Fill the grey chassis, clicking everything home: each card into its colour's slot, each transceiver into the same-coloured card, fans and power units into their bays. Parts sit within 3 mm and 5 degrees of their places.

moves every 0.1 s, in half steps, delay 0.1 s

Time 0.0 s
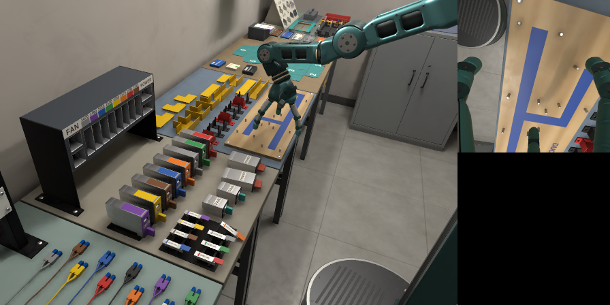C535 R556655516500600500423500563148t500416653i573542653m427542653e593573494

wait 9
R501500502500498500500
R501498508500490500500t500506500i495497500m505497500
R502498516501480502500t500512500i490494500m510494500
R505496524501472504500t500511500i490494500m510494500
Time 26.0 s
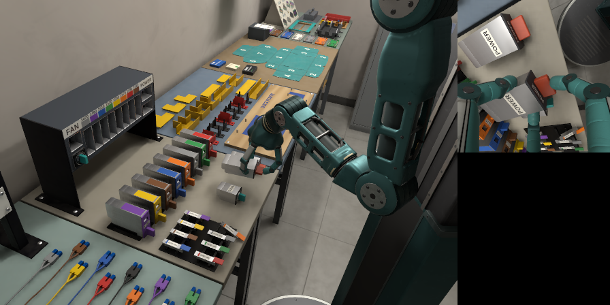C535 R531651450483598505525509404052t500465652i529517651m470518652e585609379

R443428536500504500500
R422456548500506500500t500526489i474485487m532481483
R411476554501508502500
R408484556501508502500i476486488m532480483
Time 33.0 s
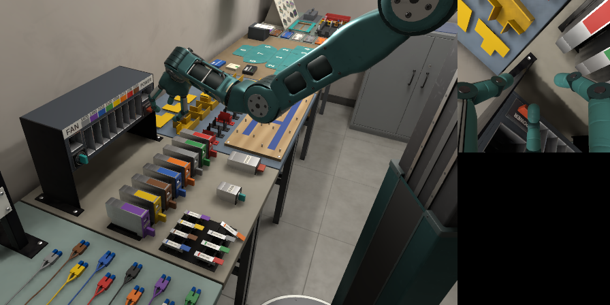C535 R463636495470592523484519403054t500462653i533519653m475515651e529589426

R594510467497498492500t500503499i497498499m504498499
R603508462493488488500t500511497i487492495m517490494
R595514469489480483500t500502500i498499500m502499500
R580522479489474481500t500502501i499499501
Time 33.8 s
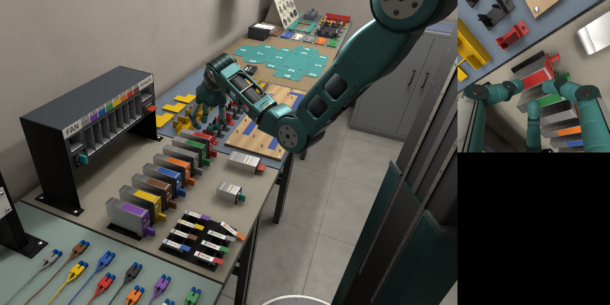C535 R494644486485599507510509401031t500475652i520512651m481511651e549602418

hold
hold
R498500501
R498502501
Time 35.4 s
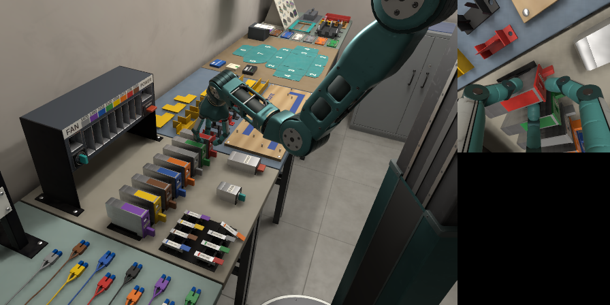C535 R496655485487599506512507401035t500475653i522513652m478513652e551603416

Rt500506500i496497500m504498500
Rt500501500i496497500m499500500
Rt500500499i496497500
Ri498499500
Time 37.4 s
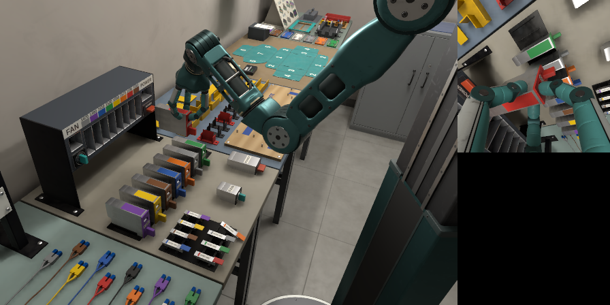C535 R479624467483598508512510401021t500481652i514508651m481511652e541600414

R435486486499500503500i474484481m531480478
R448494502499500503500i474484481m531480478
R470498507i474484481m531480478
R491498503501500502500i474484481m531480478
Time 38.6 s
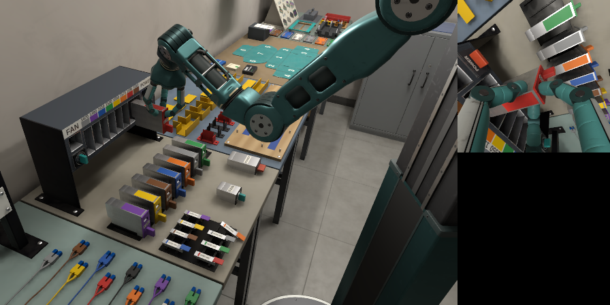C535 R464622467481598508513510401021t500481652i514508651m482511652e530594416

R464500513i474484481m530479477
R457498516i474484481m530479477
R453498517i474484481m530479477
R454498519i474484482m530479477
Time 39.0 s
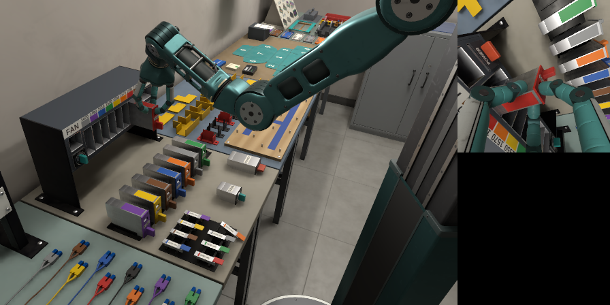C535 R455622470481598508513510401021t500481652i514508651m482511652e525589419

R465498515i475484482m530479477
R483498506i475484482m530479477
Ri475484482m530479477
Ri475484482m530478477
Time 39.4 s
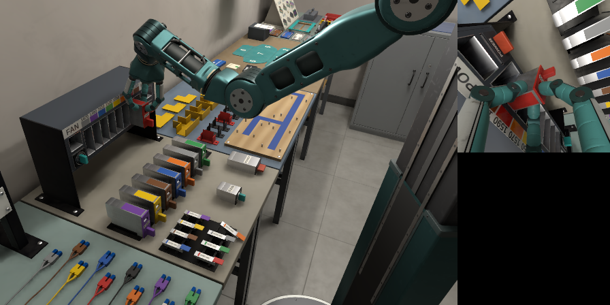C535 R449622473481598508513510401021t500481652i514508651m482511652e519583421

Ri475484482m530478477
Ri475484482m530478477
R500500500t500521489i480487487m524483484
Rt500507497i493495497m509494496
Rt500499500i501500500m499500500
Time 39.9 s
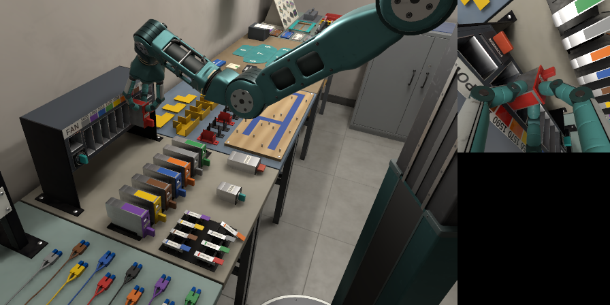C535 R450622473481598508513510401021t500481652i514508651m481511652e520584421

Rt500499500
Rt500499500i501501500m499501500
Rt500499499i502501499m499501499
Rt500495499i506504500m496502499
Rt500491500i509505501m493504500
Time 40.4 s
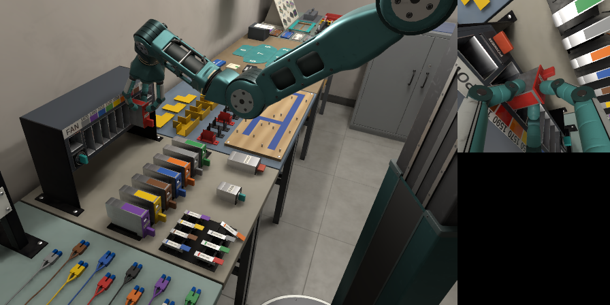C535 R450622473481598508513510401027t500478653i516509651m479512652e520584421

R500500500t500493500i508505501m495503500
Ri505503501m498501501
R504500499
R524500491
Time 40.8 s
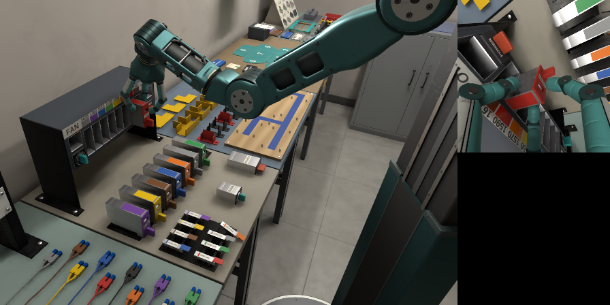C535 R450622473481598508513510401044t500470652i525514652m473515652e520584421

R547502483
R566506476503504501500
R570514476503508503500
R553530489505516509500
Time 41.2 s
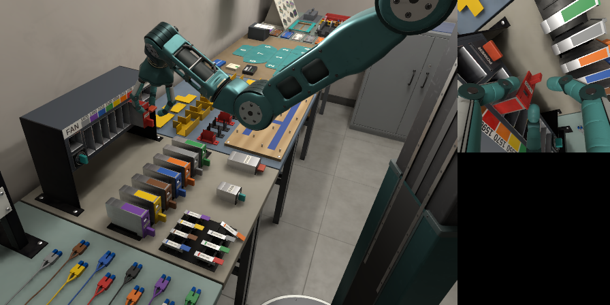C535 R458622470480598509512511401044t500469652i526515652m474515653e526590418

R531542503507526512500
R517548511507530514500
R512548510507528514500
R506536511507522512500
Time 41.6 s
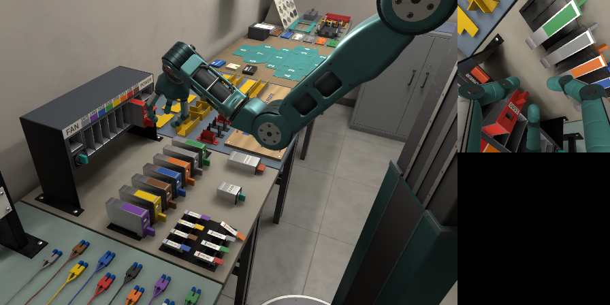C535 R466630469474595517495516401044t500469652i526515652m474515653e535598413

R495524510505514509500
R477512513
R463504516500502500500
R452498520
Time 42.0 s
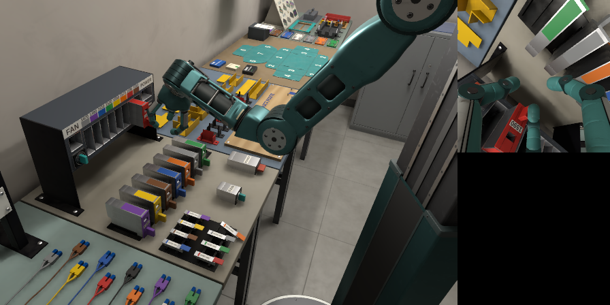C535 R465636472471593524483519403044t500469652i526515652m474515653e536599412

R448498521500502500500m498501500
R456500519
R466500513
R473498508
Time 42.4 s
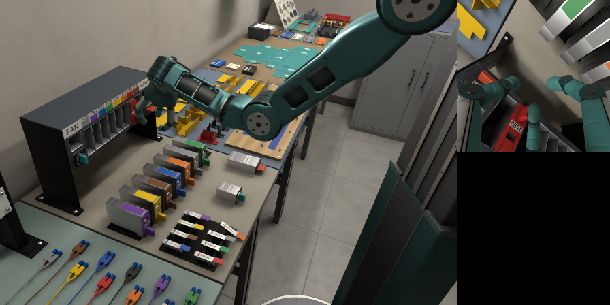C535 R455636476471593523482519403043t500469652i526515652m475515652e528592416

R469498514m494503502
R464498518m491505503
R461498521m487507504
R464498524m483510506
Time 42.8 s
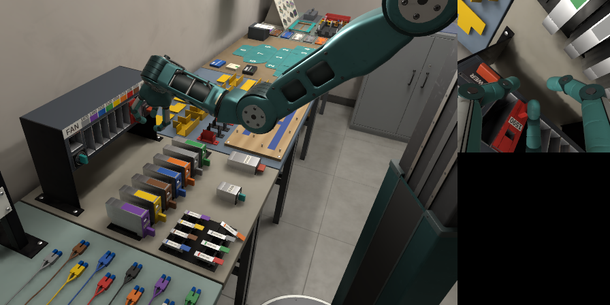C535 R453636475472593523483519403035t500469652i526515652m485509648e524589417

Rm478513508
Rm473515509
Rm470517509
Rm467519509
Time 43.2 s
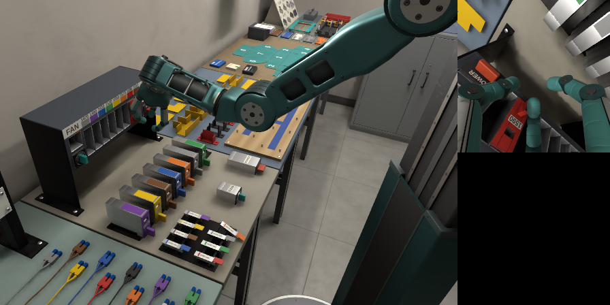C535 R452636475471593523484519403033t500469652i526515652m488507647e523588417

R465500528m465520508
R462500529m463521507
R459500528m460523507
Rm458525507
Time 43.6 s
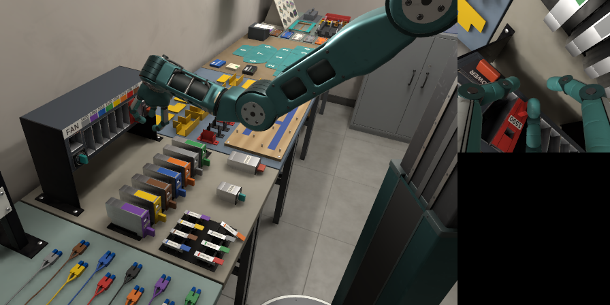C535 R452636475471593523484519403034t500469652i526515652m486508648e523588417

Rm455526506
Rm453527505
R463500527t500502500i498499500m472516507
R479500518i496498499m490506505
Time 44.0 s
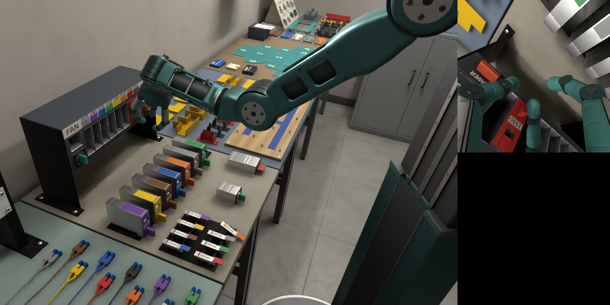C535 R452636475471593523485519403035t500470652i526515652m485509649e523588417

R503500509t500510497i486492495m504498499
R537500495t500519493i476486488m515491492
R570502482499504498500t500519492i478487488m517490490
R597506473496498495500t500493503i511506505m488507505
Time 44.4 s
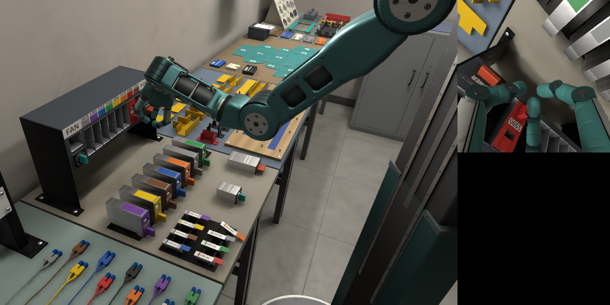C535 R456636475470593524483519403005t500485647i508504645m493504645e528593415

R602508475495490491500
R594518489493482486500t500487506
R579526505489478481500
R568530515488476479500
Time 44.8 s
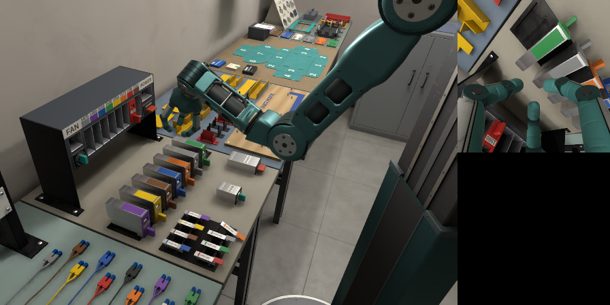C535 R477638470475595517493516402034t500474652i522512652m478513652e543602411

R563528515489478481500
R557524509492482484500
R544514503494486489500
R523506500498492494500
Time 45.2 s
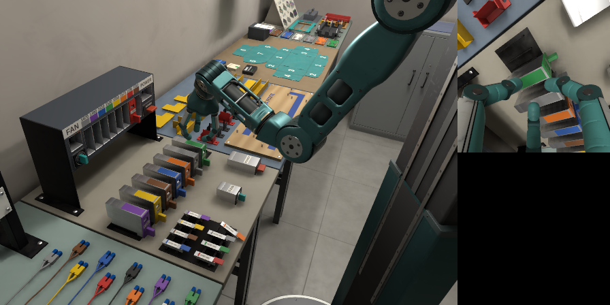C535 R489644473486599507509508401036t500473653i523513652m477513652e549604411

R507502502
hold
hold
hold
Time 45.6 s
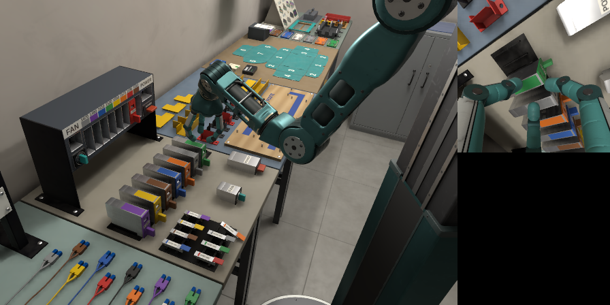C535 R491645473487599506512508401036t500473653i523513652m477513652e551605411

hold
hold
R501500497
hold
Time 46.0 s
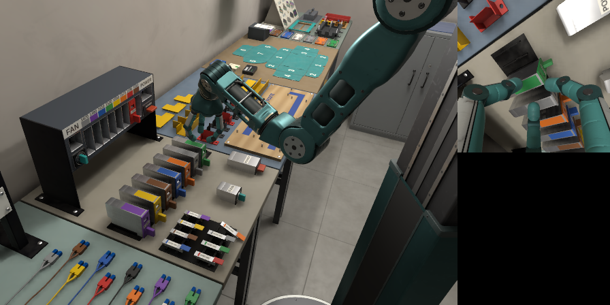C535 R491645473487599506512508401036t500473653i523513652m477513652e551605411

R500500500
hold
hold
R500510500498500501500
R500520500
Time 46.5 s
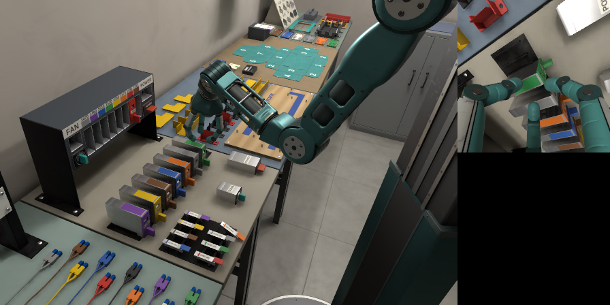C535 R491645473487599506512508401036t500473653i523513652m477513652e551605411

R500532500
R500538500
R500538500
R500532500
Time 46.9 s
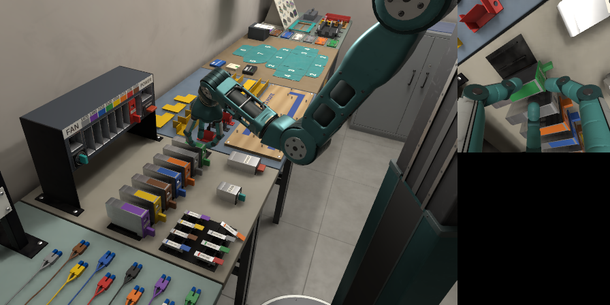C535 R491651473487599505512507401036t500473653i523513652m477513652e551605411

R499520498
hold
R500500500
hold
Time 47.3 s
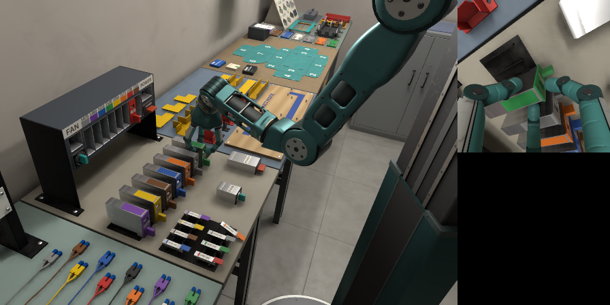C535 R491655473487599505512507401036t500473653i523513652m477513652e552605411

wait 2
Rt500506499i496498500m504498500
hold
Rt500505500i496498500m504498500
Rt500499500i496498500m501499500
Rt500499500i496498500m499500500
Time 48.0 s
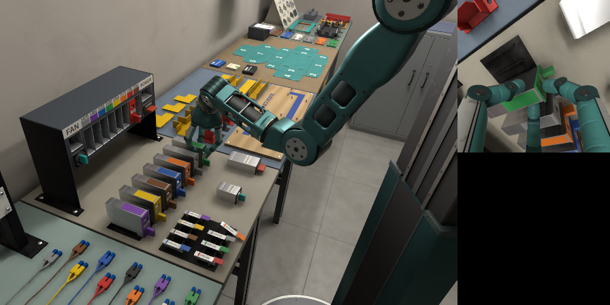C535 R491655473487599505512507401029t500478652i519511652m480512653e552605411

Ri496498500
Ri496497500
Rt500508497i491495495m510494495
Rt500513495i486492491m517490492
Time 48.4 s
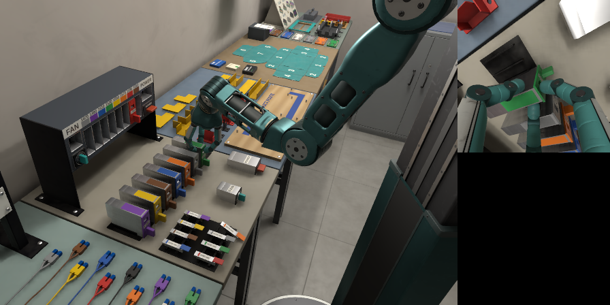C535 R491655473487599505512507401027t500477652i516509653m479512653e552605411

Rt500513494i486492490m517490491
R500486500t500515493i484491490m519489490
R500460500t500517491i482489488m522487487
R500430500t500517492
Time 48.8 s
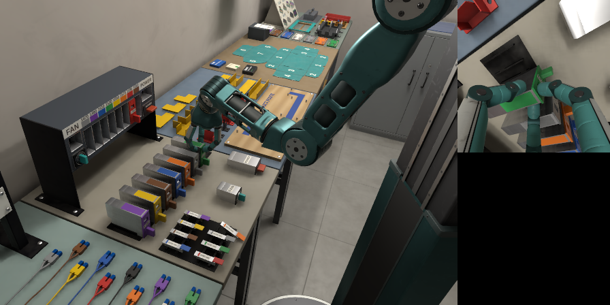C535 R491654473487599505512507401021t500479652i512507650m482511651e552605411

R499406498t500518491i481489488m524486486
R488404485t500520490i479488486m525485484
R469416462501498502500t500522488i477486484m528484482
R452438441501498502500t500524486i475485481m530483479
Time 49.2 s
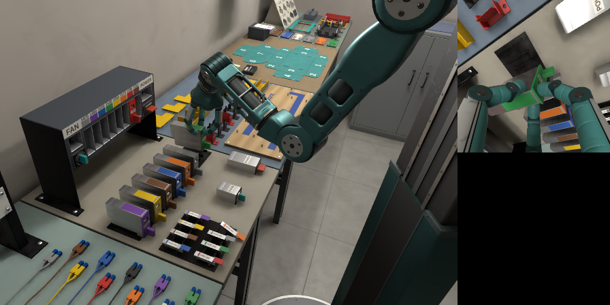C535 R490637472487599506512507401020t500480651i512507650m482510651e549604412

R441456426501500504500i475485482
R435468417501500504500
R433472416502498506500
R431474423
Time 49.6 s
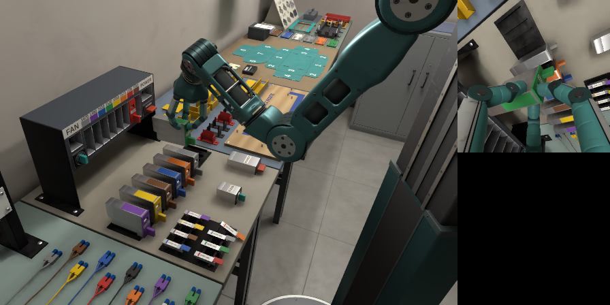C535 R479627457485599507512509401020t500480651i512507650m482510651e542602409

R427476435501500504500
R427482459501500504500
R436490488
R455496504
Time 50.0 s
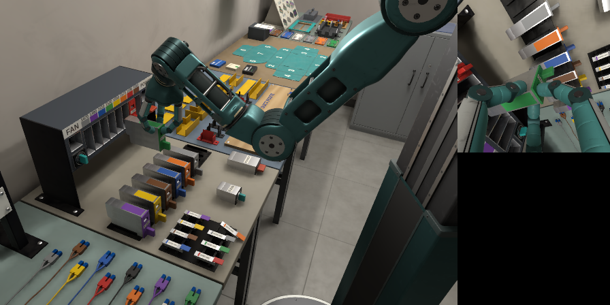C535 R464622444482598508513511401020t500480651i512507650m482510651e532598405

R479498506
Ri476486483m530482479
hold
hold
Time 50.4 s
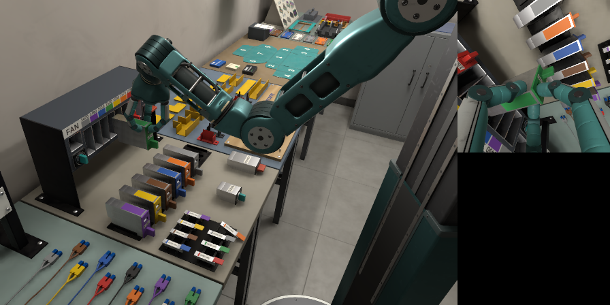C535 R457622445482598508513510401020t500480651i512507650m482510651e527595406

R489498506500500504500
R474500512500500506500
R469500514500500504500
R469498514
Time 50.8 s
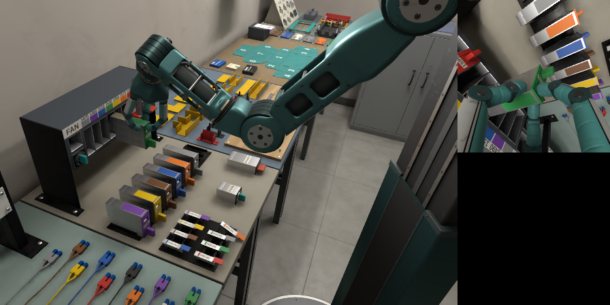C535 R455622446480598508513511401020t500480651i512507650m482510651e527594407

R463498516
R456498519
R456498519
R459498517
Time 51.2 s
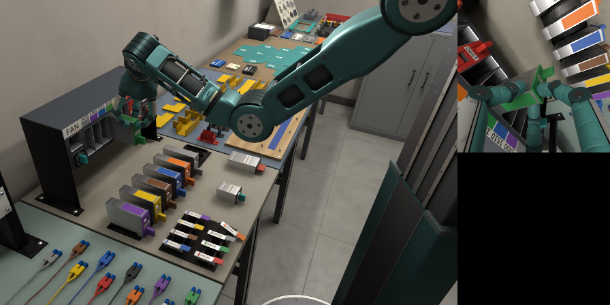C535 R447622449479598508512510401020t500480651i512507650m482510651e521589409

R476498509i477486484m530482478
R492498503
hold
hold
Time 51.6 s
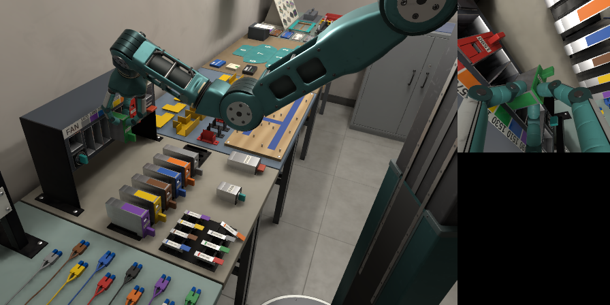C535 R441622452479598508512510401020t500480651i512507650m482510651e516585411

Rt500513494i488493493m517490491
R500500500t500501500i499500500m501500500
Rt500499500i501500500m499500500
Rt500499500i501501500m499500500
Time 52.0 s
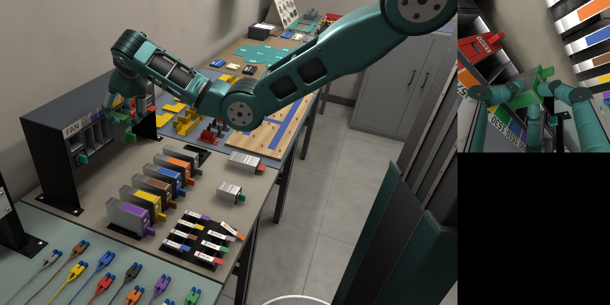C535 R442622452479597508512510401023t500479652i513507651m481511652e517585411

Rt500499499i501501499m499500499
Rt500498499i502501499m499501499
Rt500492500i510506501m494504500
Rt500492501i511506502
Rt500496501i509505502m496502501
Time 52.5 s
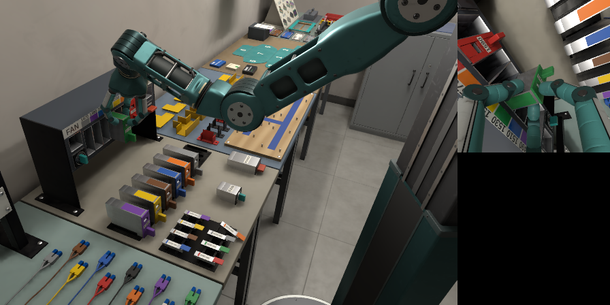C535 R442622452479597508512511401030t500474651i516510650m478513651e517585410

hold
R512500493i503502501
R535500485
R557504477500502500500
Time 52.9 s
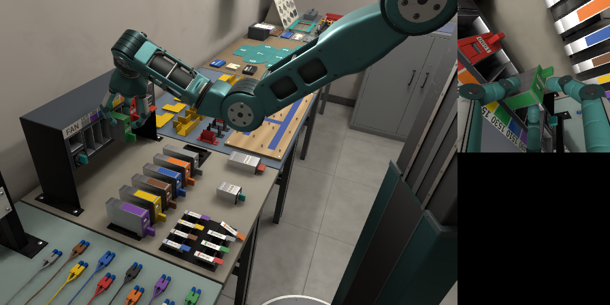C535 R442622451479597508512511401043t500470652i525515652m474515652e517586410

R570510476501506502500
R562522483505514507500t500499500
R540540500508524510500
R521550509509530514500
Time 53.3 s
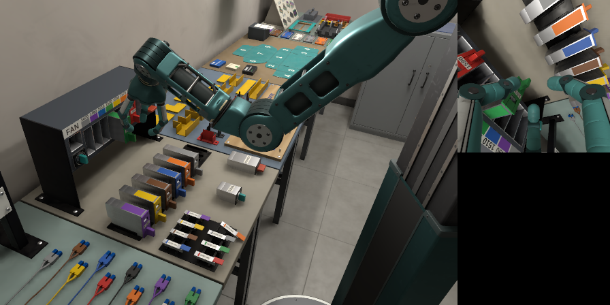C535 R455624447477597510507512401044t500470652i526515652m474515652e528595406

R513550512509530514500
R507540512506524511500
R496526512505516507500
R480514514503508503500
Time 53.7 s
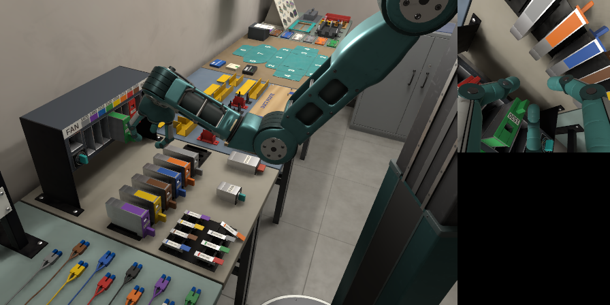C535 R458633449471593521486518403044t500469652i526515652m474515652e534599403

R464506518
R454500519
R449500523
R450502525m496502501
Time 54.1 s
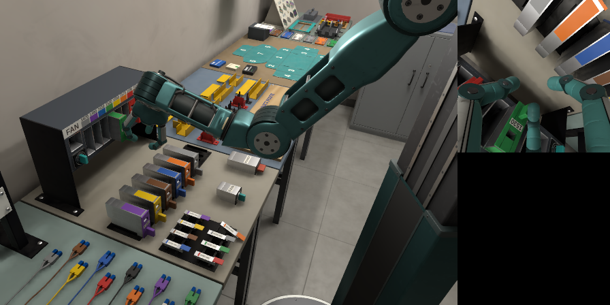C535 R453635452471593524483519403042t500469652i526515652m477513651e529596405

R461502516498502501500
R471500509m498501501
R471498513m493504503
R464498518m490506504
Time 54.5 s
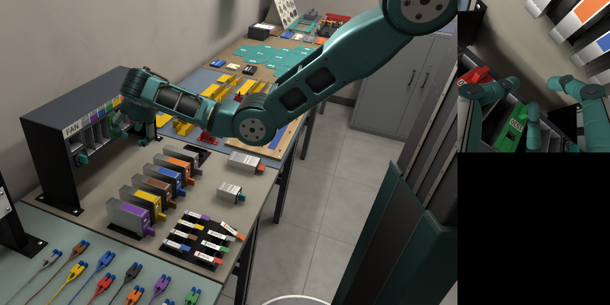C535 R445635454471593523483518403039t500469652i526515652m480511650e522591407

R458500524m486508504
R458500526m482510505
Rm477513507
Rm472516509
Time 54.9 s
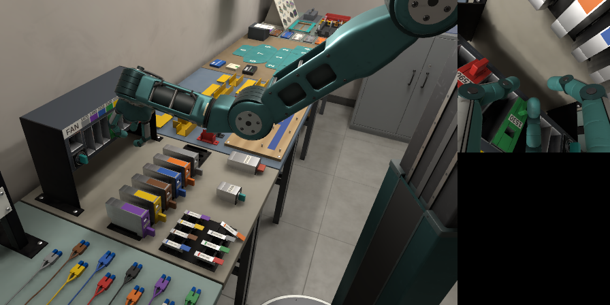C535 R443635454471593523484519403033t500469652i526515652m489506646e519587408

Rm469518509
Rm466520509
R479500525t500501500i499500500m484510507
R499500515t500506498i491495497m495503503
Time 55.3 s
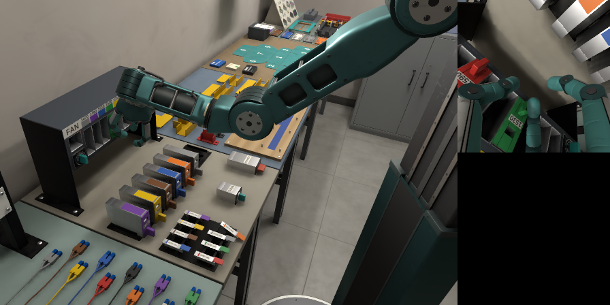C535 R443635454471593523485519403034t500469652i526515652m488507647e519588408

R527500503t500516494i480489491m508495496
R559502487t500523490i472484484m520488488
R588506478498500494500t500516493i481489489m517490489
R601506480497494492500t500488506i515509508m483510508
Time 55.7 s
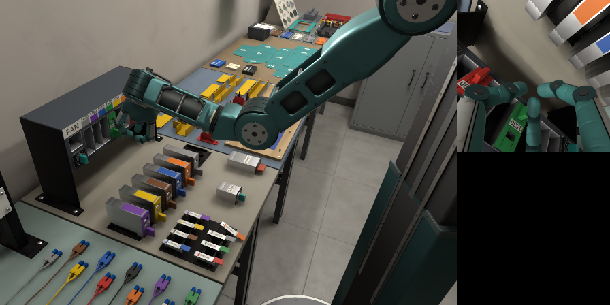C535 R448636454470593523482519403005t500485646i508505644m494504644e526594406

R601512497493486488500
R591522520490480485500
R582530536489476481500
R577530542489476481500
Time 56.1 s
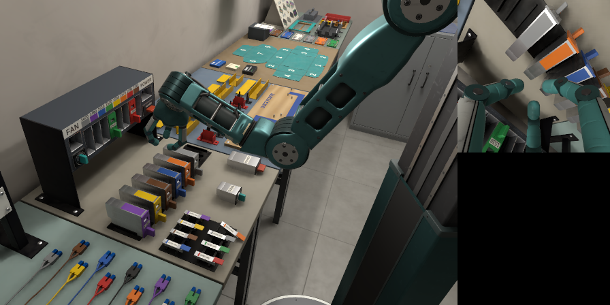C535 R469638452475595517493516401033t500475652i521512652m479512652e542603404

R569524536489478483500
R558518525493484486500
R539510513497490491500
R517506506
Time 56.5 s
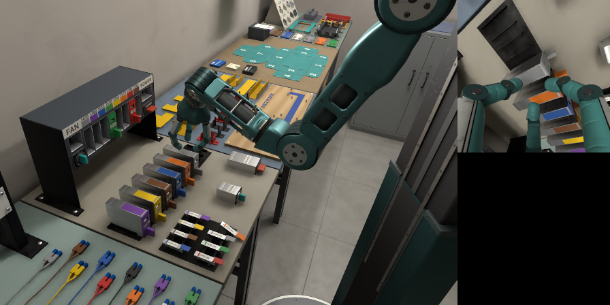C535 R484644460485599506510508401037t500473652i523513652m477513652e549605407

hold
R498502501500500500500
R498500501
R500504500
